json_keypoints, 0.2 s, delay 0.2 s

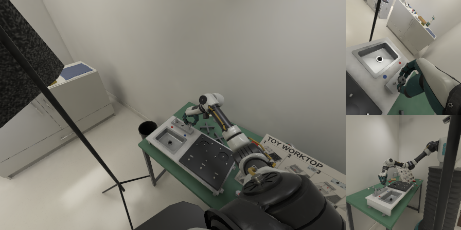R 496 -420 953, 0 2 -100, 79 61 1, 24, tips 15 28 124, 23 66 125, 6 66 125, -10 43 56, -22 42 51. Base. Head -30 44. Camera 62 -47 1568, 62 -36 -70, -50 -87 0
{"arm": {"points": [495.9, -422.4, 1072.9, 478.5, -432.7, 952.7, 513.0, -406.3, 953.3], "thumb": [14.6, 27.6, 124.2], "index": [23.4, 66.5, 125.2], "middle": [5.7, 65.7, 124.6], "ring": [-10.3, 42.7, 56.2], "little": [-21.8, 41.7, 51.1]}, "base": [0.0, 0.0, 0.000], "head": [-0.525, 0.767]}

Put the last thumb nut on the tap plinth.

{"arm": {"points": [496.2, -422.9, 1065.5, 484.9, -428.7, 945.4, 507.5, -411.4, 945.8], "thumb": [16.3, 40.7, 120.3], "index": [22.4, 59.3, 123.1], "middle": [5.6, 60.0, 122.7], "ring": [-10.4, 43.0, 56.1], "little": [-21.2, 41.0, 51.4]}, "base": [-0.3, 0.1, 0.000], "head": [-0.523, 0.767]}
